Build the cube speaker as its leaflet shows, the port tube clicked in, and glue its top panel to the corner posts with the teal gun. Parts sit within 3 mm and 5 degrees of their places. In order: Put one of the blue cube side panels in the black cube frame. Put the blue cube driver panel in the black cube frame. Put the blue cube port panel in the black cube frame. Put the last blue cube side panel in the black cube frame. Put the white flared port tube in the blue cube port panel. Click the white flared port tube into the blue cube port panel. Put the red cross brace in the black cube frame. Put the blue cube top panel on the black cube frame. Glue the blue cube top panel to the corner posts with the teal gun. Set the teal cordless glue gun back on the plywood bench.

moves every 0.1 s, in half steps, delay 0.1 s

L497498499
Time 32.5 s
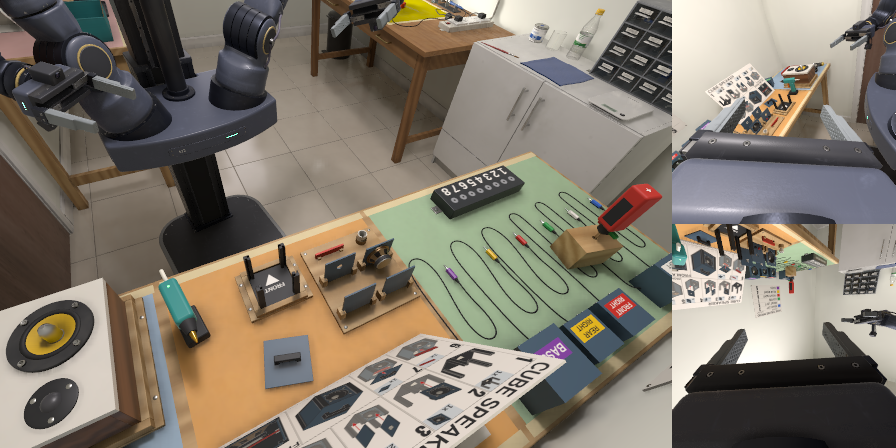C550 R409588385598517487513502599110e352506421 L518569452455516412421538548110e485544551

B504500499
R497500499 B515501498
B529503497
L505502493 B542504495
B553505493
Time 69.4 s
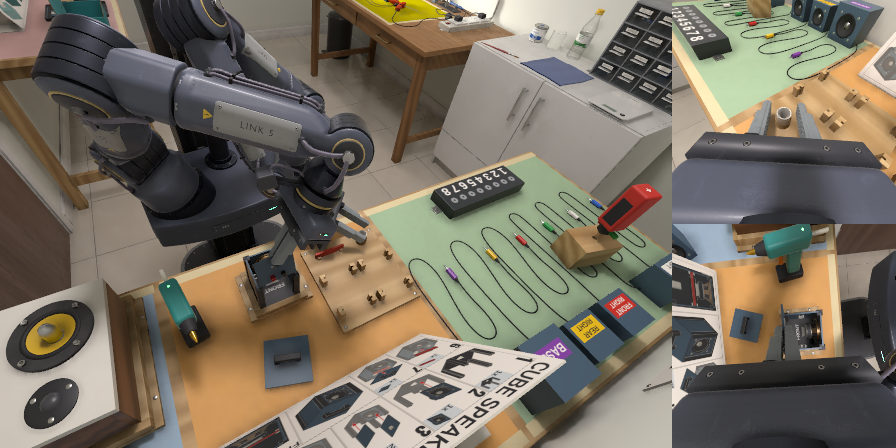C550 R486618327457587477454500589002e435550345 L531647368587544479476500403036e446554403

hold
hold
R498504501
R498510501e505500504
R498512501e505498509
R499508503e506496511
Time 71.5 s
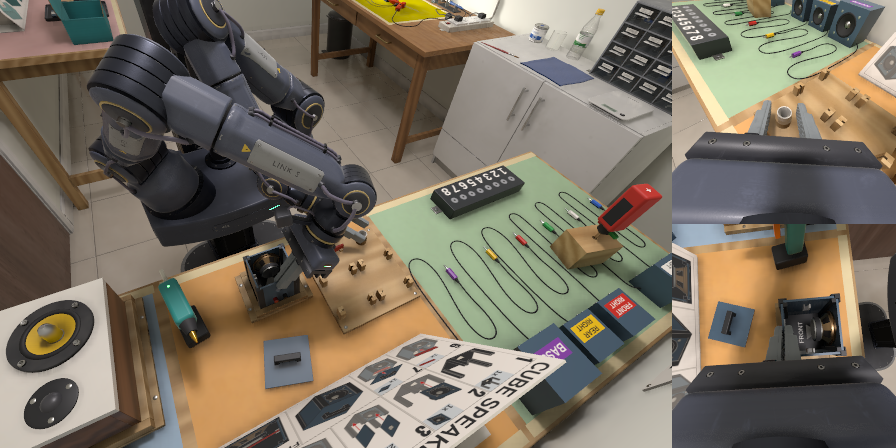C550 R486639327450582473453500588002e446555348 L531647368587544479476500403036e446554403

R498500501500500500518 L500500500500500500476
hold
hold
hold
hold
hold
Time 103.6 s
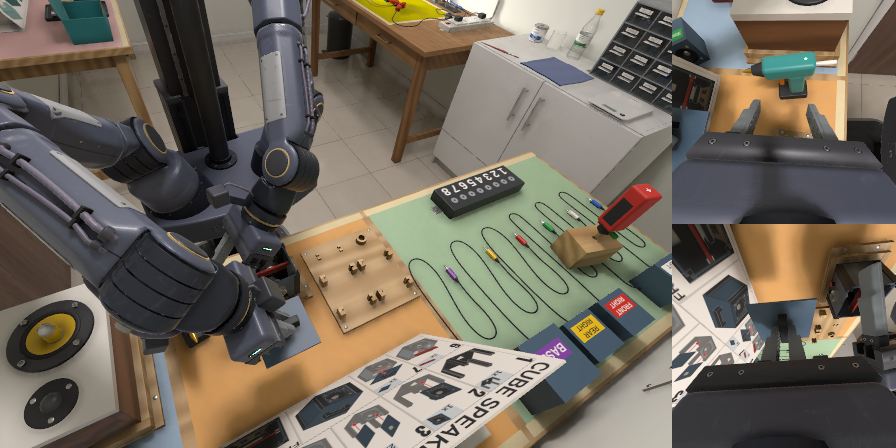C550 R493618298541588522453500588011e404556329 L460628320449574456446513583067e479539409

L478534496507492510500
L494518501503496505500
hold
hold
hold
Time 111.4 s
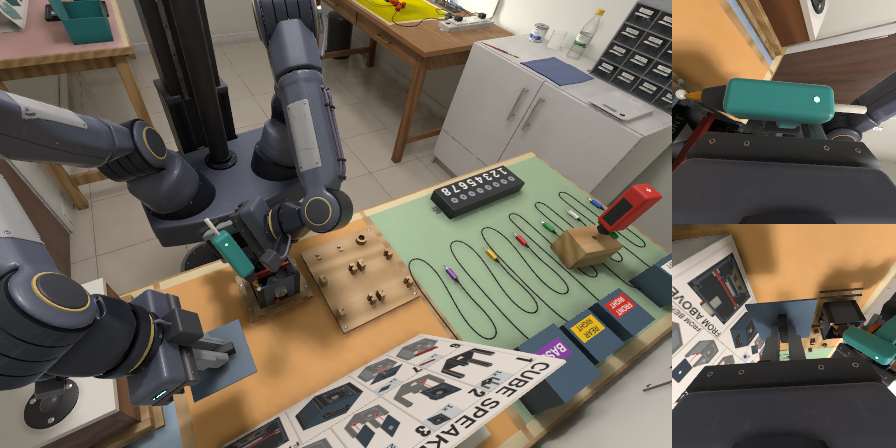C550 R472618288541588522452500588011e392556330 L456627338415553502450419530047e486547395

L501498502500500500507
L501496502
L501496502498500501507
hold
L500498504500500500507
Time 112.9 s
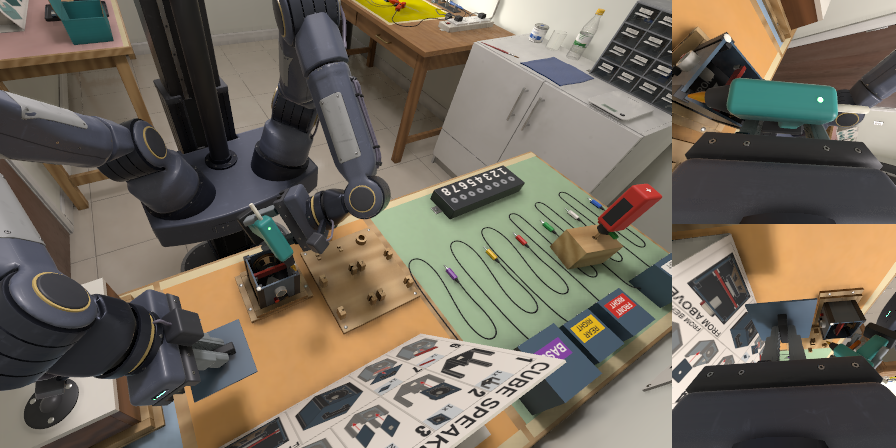C550 R472618288541588522452500588011e392556330 L473627347415553502450419530051e493545399

hold
L499498503500500500490
hold
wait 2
L502496504501500502490
L502496504501500502490
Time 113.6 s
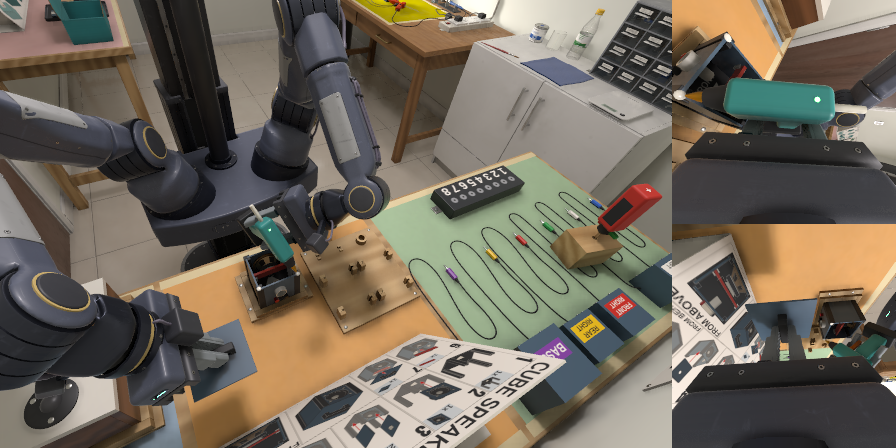C550 R472618288541588522452500588011e392556330 L473627347415553502450419530046e493546399

L501496502500500500490
L499498503498500501490
L499498503498500501490
hold
L501496502500500500507
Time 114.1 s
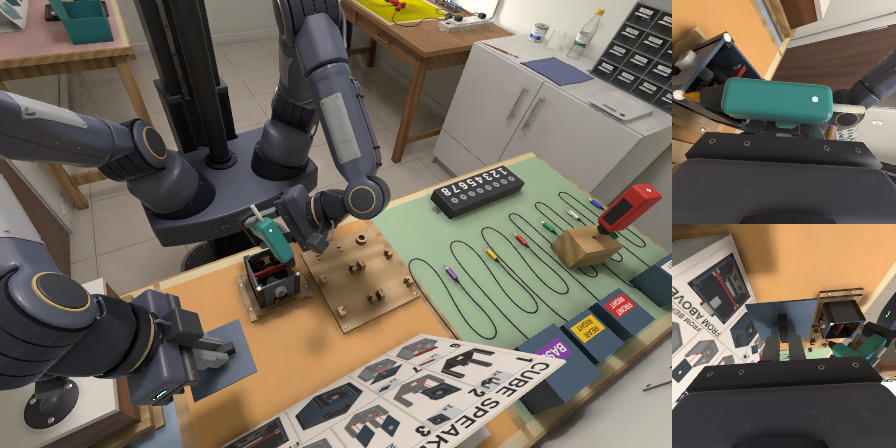C550 R472618288541588522452500588011e392556330 L473627347415552502451418530043e494546399

hold
hold
hold
L501498502500500500507
hold
L500498504500500500507
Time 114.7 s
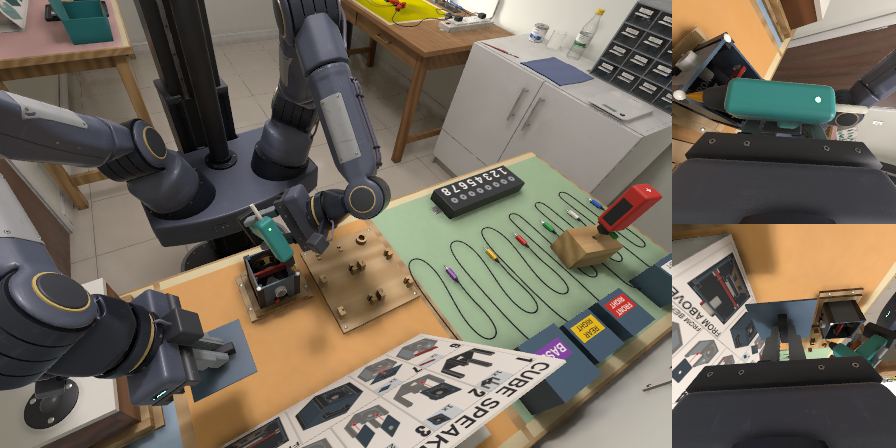C550 R472618288541588522452500588011e392556330 L473627347415552502451419530047e494546399

hold
L499498503500500500507
L501498502
L501498502500500500507
L496490513
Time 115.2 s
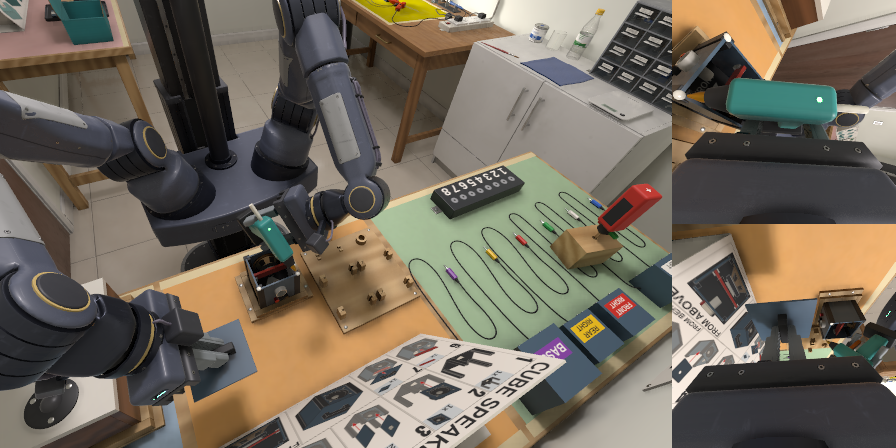C550 R472618288541588522452500588011e392556330 L473627347415553502450419530050e493546399

L484480531500500500507
L473480552
L466488569
L466500569
L475512551e491488521
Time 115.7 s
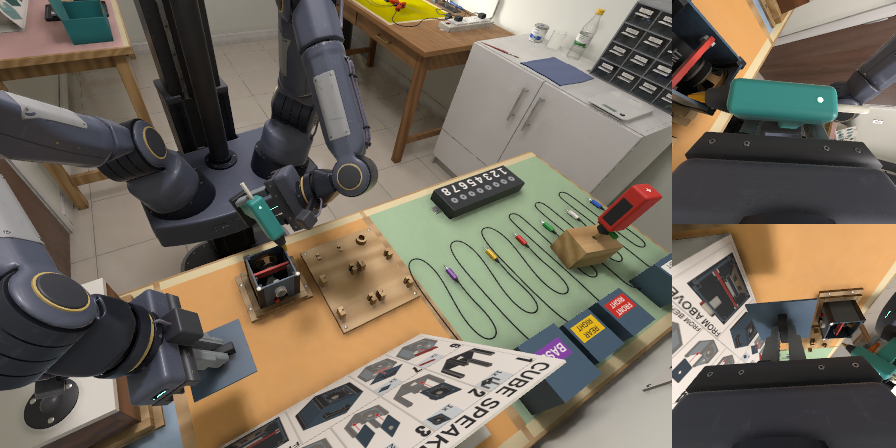C550 R472618288541588522452500588011e392556330 L467624358415553502450419530051e492540408

L484516531
L494508514
hold
hold
hold
L501498502500500500490
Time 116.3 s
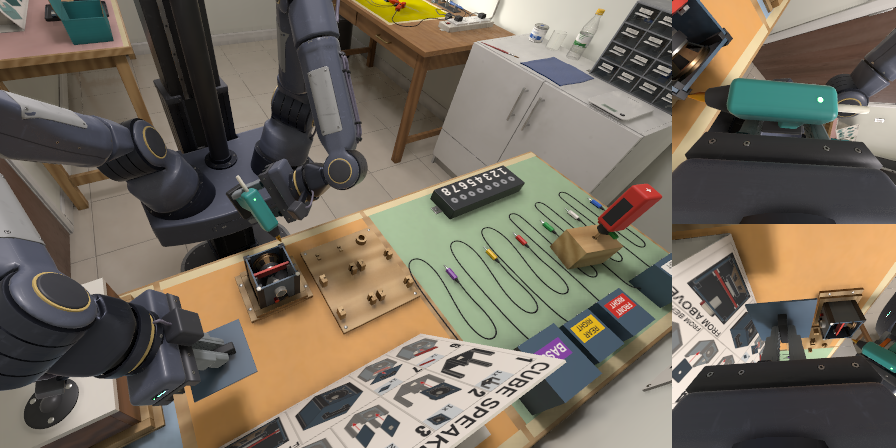C550 R472618288541588522452500588011e392556330 L464627364415553502450419530051e491538411

hold
hold
hold
L499496503498500501490
L499496503498500501490
L501496502500500500490
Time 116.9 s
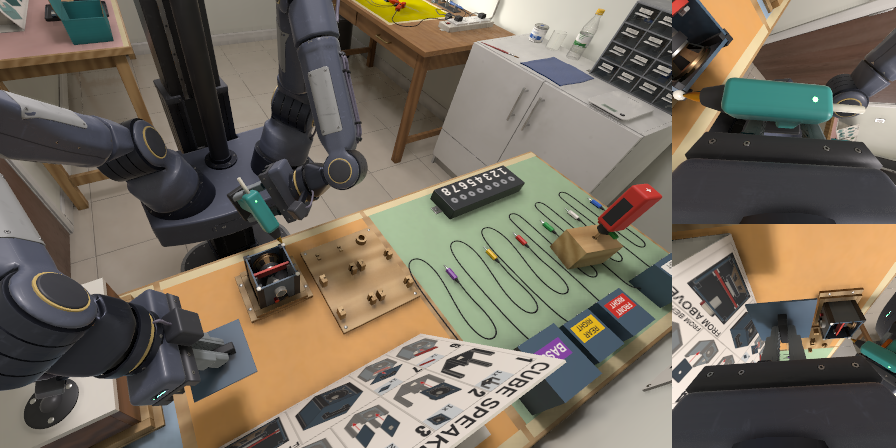C550 R472618288541588522452500588011e392556330 L464627364415553502450419530043e491538411

L501498502500500500490
L501498502500500500490
hold
hold
L499498503500500500507
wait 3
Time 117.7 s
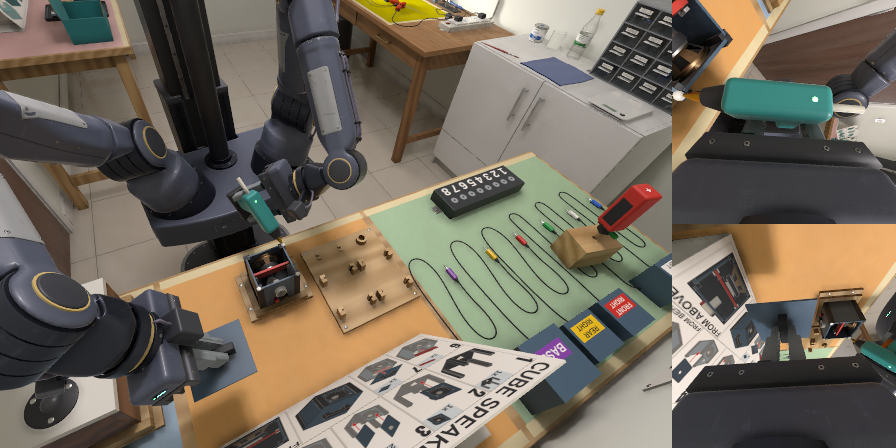C550 R472618288541588522452500588011e392556330 L464627363415553502450419530043e491538411

L502498504501500502507
hold
L501496502500500500507
hold
L501498502498500501507
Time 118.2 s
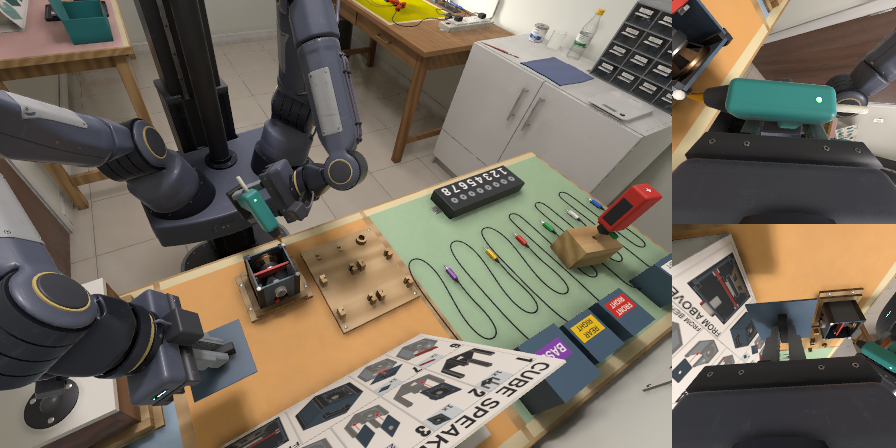C550 R472618288541588522452500588011e392556330 L464627363415553502450418530049e491538411

hold
L499498503500500500507
hold
L501496502500500500507
L498496501
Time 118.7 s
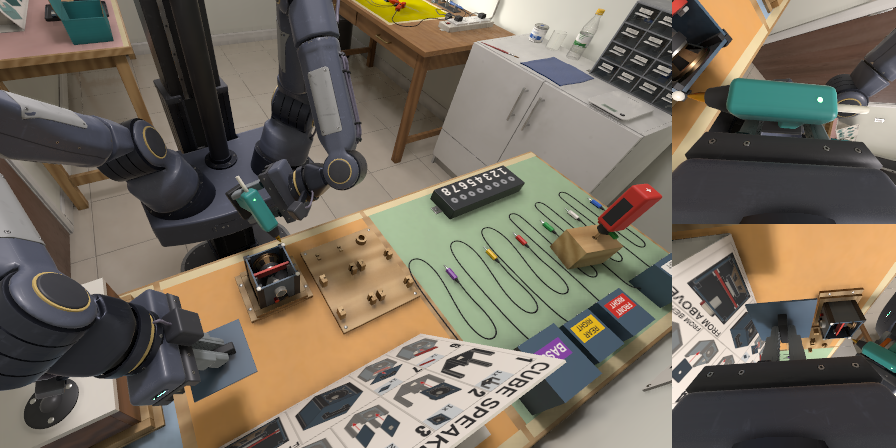C550 R472618288541588522452500588011e392556330 L464627363415553502450419530050e491538411

L482488491
L461480482
L440482471
L431492466
L442508471
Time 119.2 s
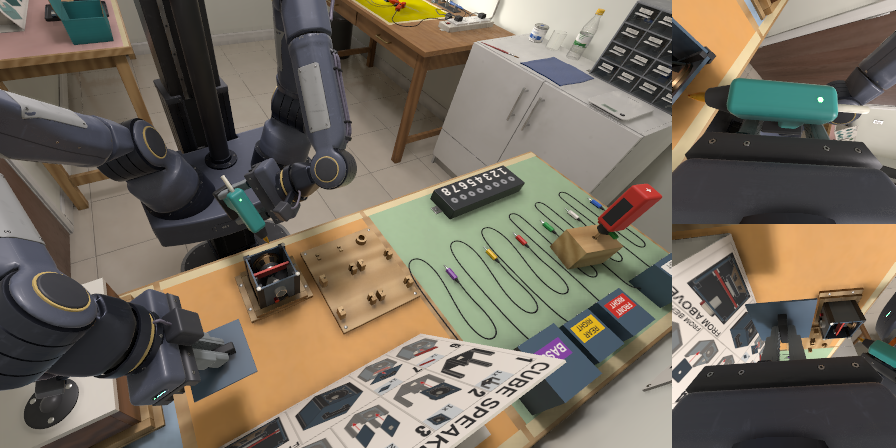C550 R472618288541588522452500588011e392556330 L458624360415553502450419530051e488538411

L463516481
L484512490
L495504498
hold
hold
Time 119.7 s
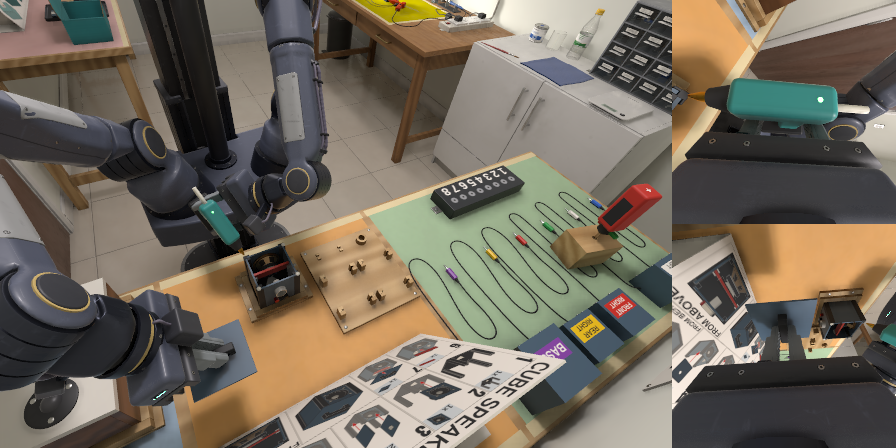C550 R472618288541588522452500588011e392556330 L447627354415553502450419530051e484540407

L502498504500500500490
hold
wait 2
L501496502500500500490
L501496502500500500490
L500496504500500500490
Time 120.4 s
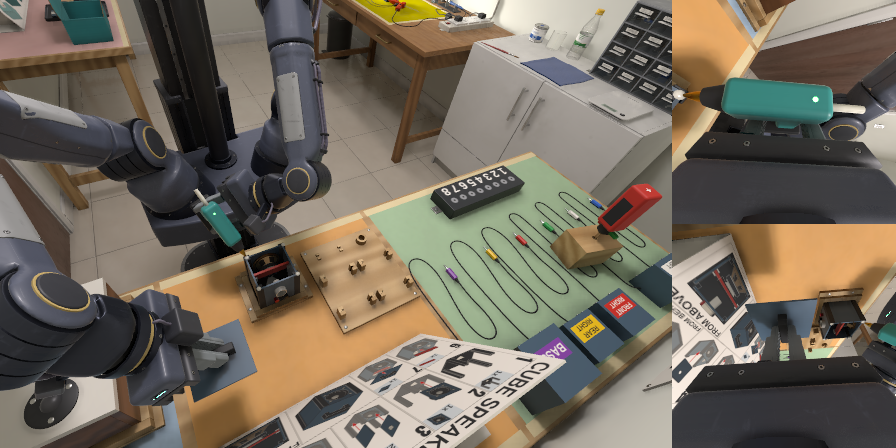C550 R472618288541588522452500588011e392556330 L447627355415553502450419530043e484540407

L500498504500500500490e494504497
L501498502498500501490
L501498502
hold
L500498504500500500507
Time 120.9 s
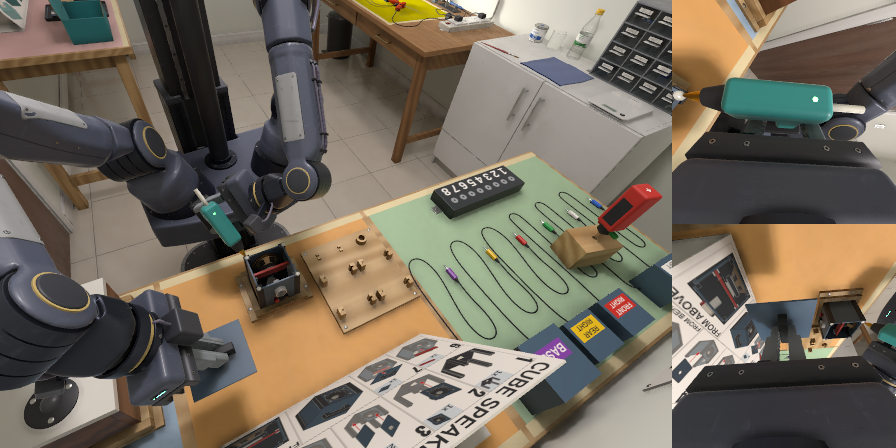C550 R472618288541588522452500588011e392556330 L447627355415553502450419531043e483540407

hold
hold
hold
L501496502501500502507
L501498502500500500507
L501498502500500500507
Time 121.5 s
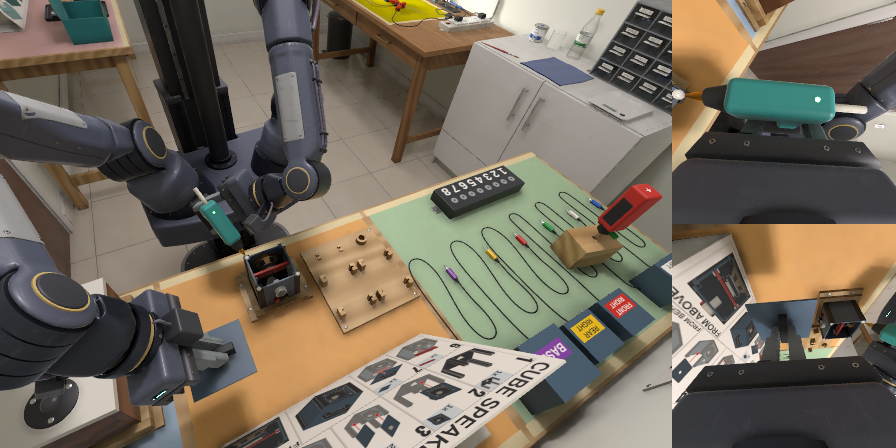C550 R472618288541588522452500588011e392556330 L447627355415553502450419530046e483540407

L502498504500500500507
L502496504500500500507
L501498502500500500507
hold
R504500516 L501484502500500500507
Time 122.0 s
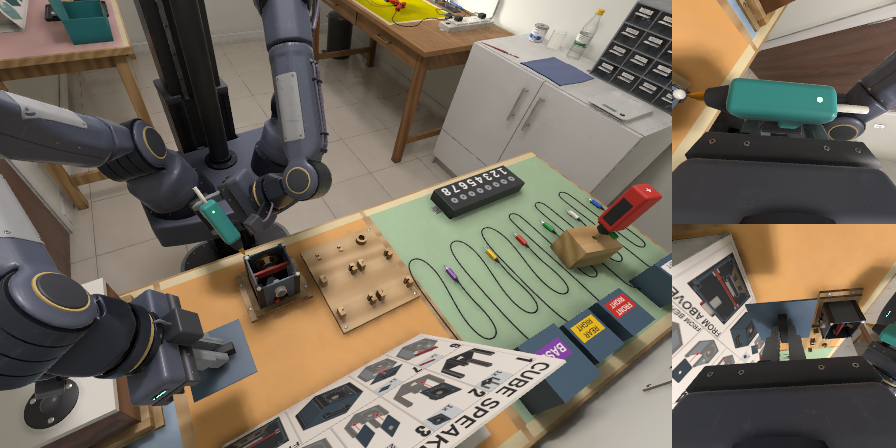C550 R472618288541588522452500588011e392556330 L448627355415553502450419530050e483540407

R509502538 L502462504
R515504569 L517448516
R520508591 L543448534498500501507
R522510603 L566458549
R524510607 L580470558501500502500e537486544
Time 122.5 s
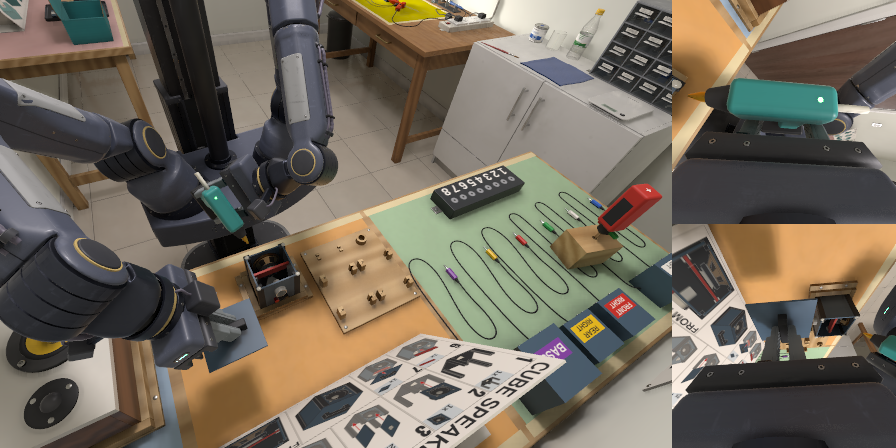C550 R475620300541588522452500588011e391551335 L451618357415553502450419530051e486537415

R523510605 L583478560
R522510606 L584480562
R521512600 L581482559
R519518594 L577482557
R514526570 L563486546
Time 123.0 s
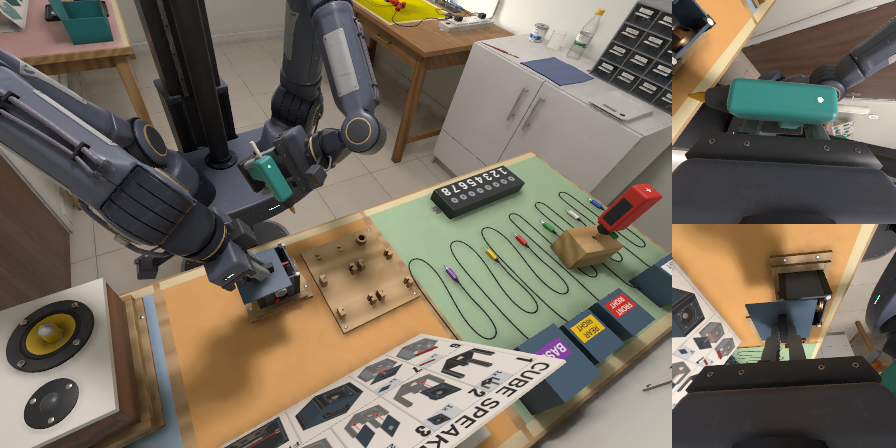C550 R481623327541588522452500588011e390544345 L473612372415552502450419530051e497533427

R506532537 L542490532
R501528515e505508484 L523494518
R500512504e501508488 L508496507
R498500501500502500500
hold
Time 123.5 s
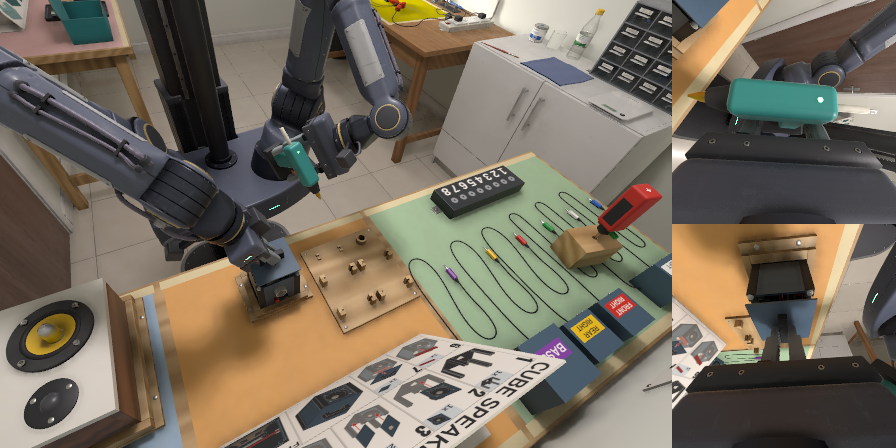C550 R483630336541588522452500588011e391544344 L483610379415552502451418530051e501533432

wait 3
L498498501
R498500501
L498498501
hold
R500498500
hold
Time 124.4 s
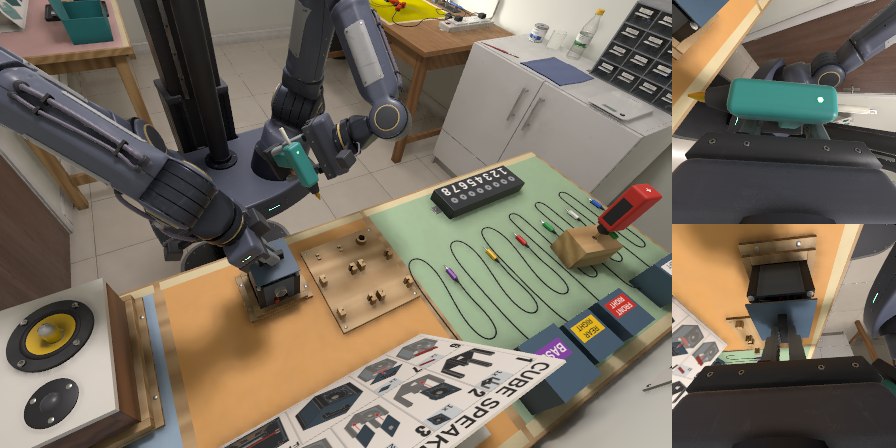C550 R483630336541588522453500588011e391544345 L482610379415552502451418530051e501533432

R498506501
R496512502
R498514501
R498510501
R499510503
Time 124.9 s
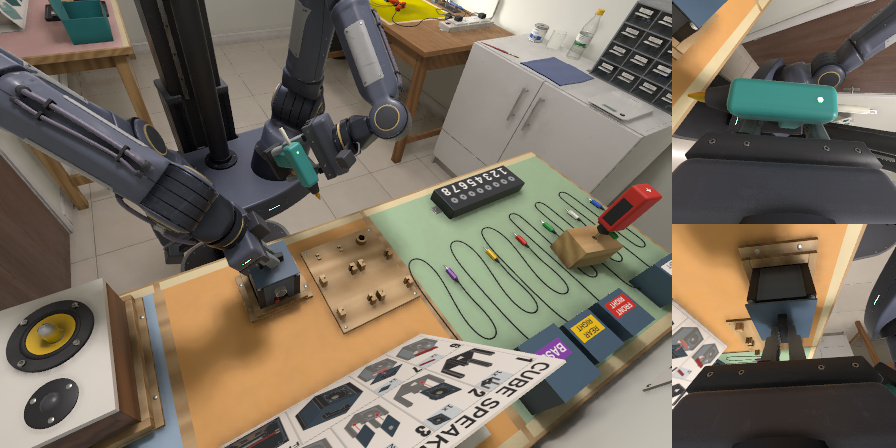C550 R483631336541588522453500588011e391545344 L483610379415552502450419530051e501533432

R499508503
hold
R499504503
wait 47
R499500503
R498498501
R498494501
R499490503
hold
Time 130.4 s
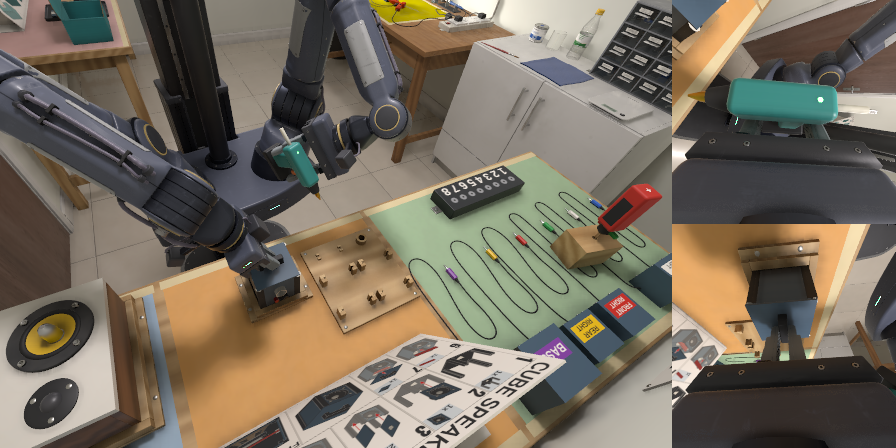C550 R483633336541588522453500588011e392545343 L483610379415552502451418530051e501533432

hold
hold
R498502501
R498506501
hold
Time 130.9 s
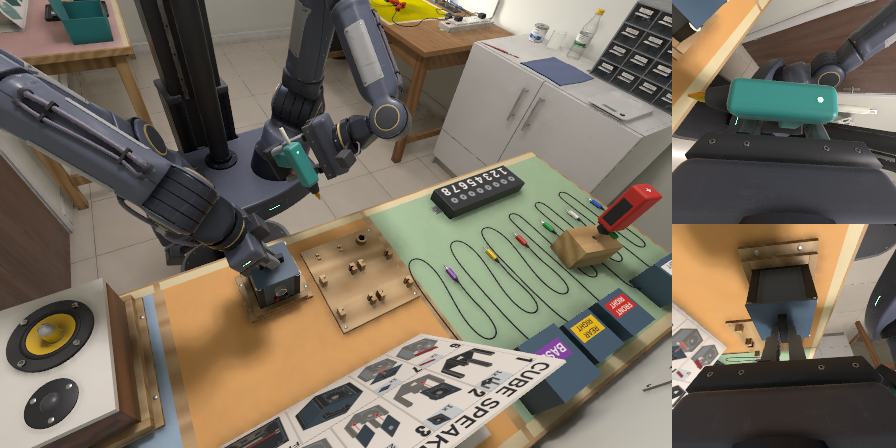C550 R483633336541588522453500588011e392545344 L483610379415552502450419530051e501533432

hold
hold
R499498503500500500520
hold
hold
hold
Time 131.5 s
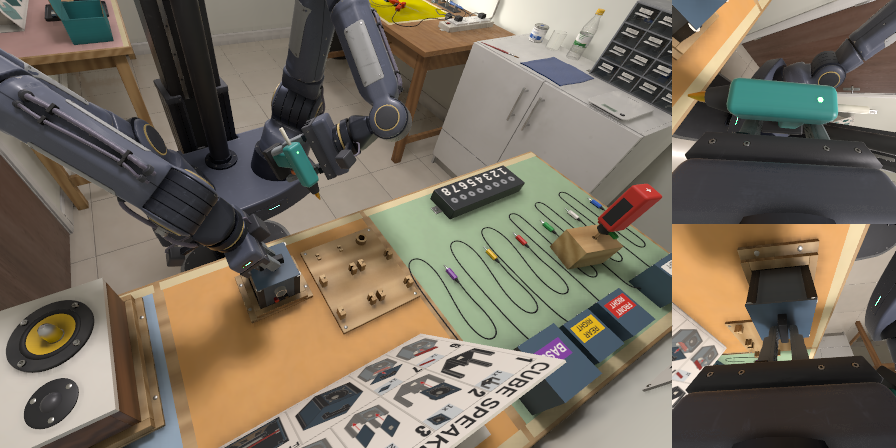C550 R483633336542588522453500588023e392545343 L482610379415552502450418530051e501533432

hold
R498500501
R498498501
R498484501
R498466501 L497498499497500499500
R485446497 L487500480491502496500
R467434488 L473502458484504490500
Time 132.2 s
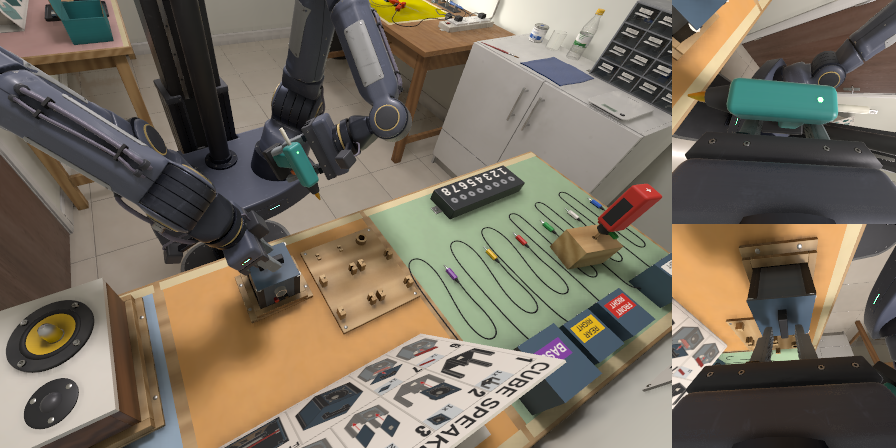C550 R483630336542588522453500588031e391544345 L482611379415553502450419531051e501533432

R440446475 L459504431476506485500e471500475
R419466466 L451506415470504482500
R409476460 L446508404465506480500
R407478460 L445506403465506480500
R405478461 L445506403465506480500
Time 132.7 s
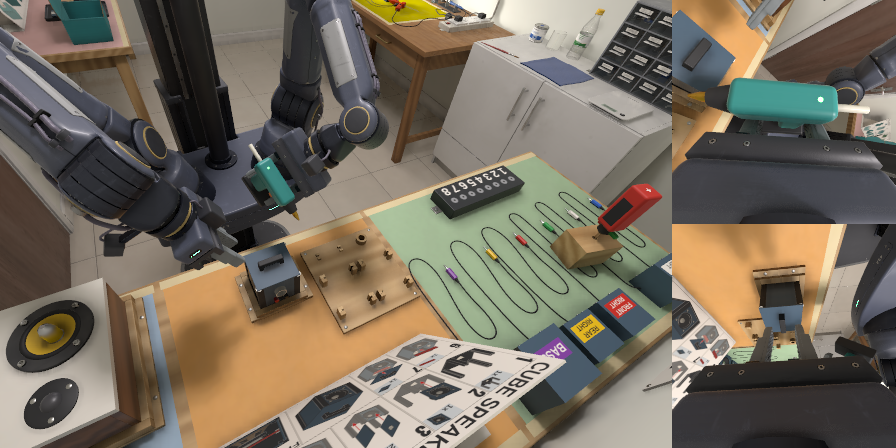C550 R469619330542588522453500588031e382539358 L473612363422562494443432547051e494533427

R405478461 L446504404465506480500
R408478462 L448504405465506480500e456510464
R408478462 L447504403465504480500e454512463
R408480462 L445504403463506481500e455516461
R416480465 L447504403463506481500
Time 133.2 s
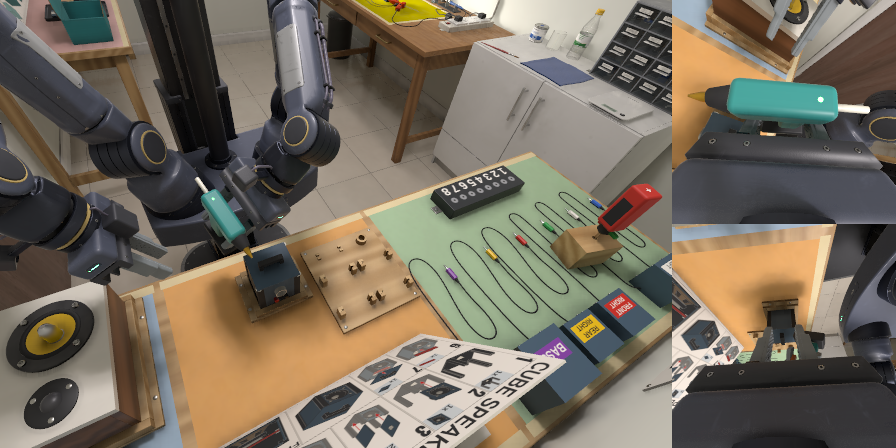C550 R444613319542588522453500588031e378536369 L459614337433571478437461568051e483536417

R439486473 L450508409465504480500
R463490485 L454516416468504483500
R482496496 L464534435475504486500
L480554458484502490500
L492564480491500496500
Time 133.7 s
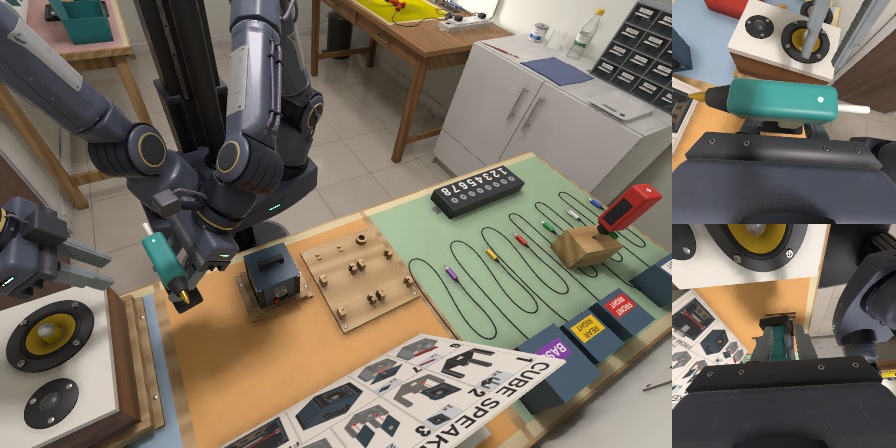C550 R428609312542588522453500588031e378536370 L445618313443572460438494578051e474542406

L497564495
L503564501e503520467
L502562504e501522468
L503560505
L502552504
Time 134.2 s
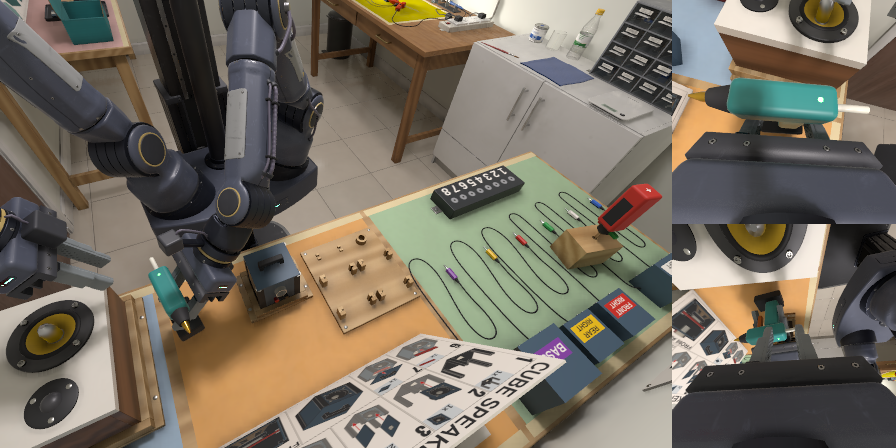C550 R427609312542588522453500588031e378536370 L443637309445571457438500578051e473547397

L502536504
L502520504
L502506504
L502502504500500500507
hold
